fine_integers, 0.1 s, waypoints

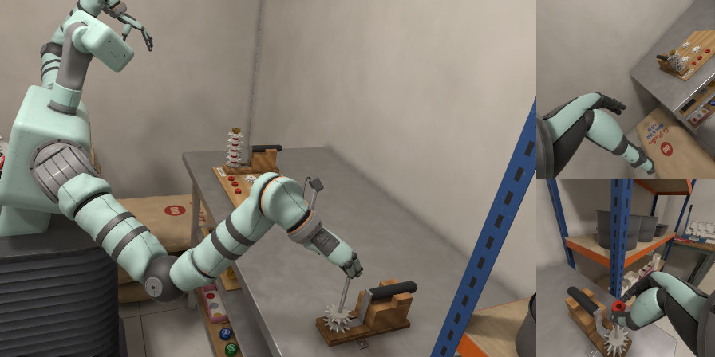R 594 -608 167, 60 15 -78, 24 -97 0, 9, tips 13 24 104, 13 54 105, 5 37 56. L 330 453 374, 0 0 -100, -100 0 0, 81, tips 13 10 103, 18 -89 104, 3 -89 105. Base. Camera 175 -1086 619, 39 82 -43, 92 -38 11
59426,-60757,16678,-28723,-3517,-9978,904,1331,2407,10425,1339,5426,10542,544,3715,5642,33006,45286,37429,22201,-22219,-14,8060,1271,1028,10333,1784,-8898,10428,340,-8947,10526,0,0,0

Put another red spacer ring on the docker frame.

59386,-60825,16231,-28679,-3638,-9978,0,1342,2850,10316,1390,4887,10433,543,3726,5583,33003,45281,37431,22204,-22225,-4,8060,1270,1027,10333,1784,-8898,10428,340,-8946,10526,-52,43,2
